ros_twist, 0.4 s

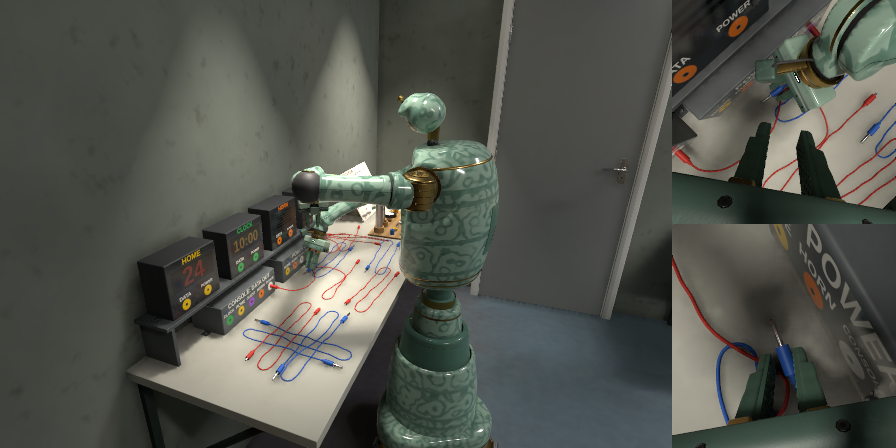R 534 12 25, 13 42 -90, 96 -26 1, 19. L 490 59 237, 18 -27 -95, -82 -57 0, 26. Base. Camera -157 1330 753, 37 -86 -34, -92 -39 -2

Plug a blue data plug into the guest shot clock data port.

right_twist: {linear: {x: -0.013, y: 0.005, z: 0.001}, angular: {x: 0.01, y: -0.01, z: 0.00}}
right_gripper: {position: 0.003}
left_twist: {linear: {x: 0.000, y: 0.000, z: 0.000}, angular: {x: 0.00, y: 0.00, z: 0.00}}
left_gripper: {position: 0.026}
cmd_vel: {linear: {x: 0.000, y: 0.001}, angular: {z: 0.002}}
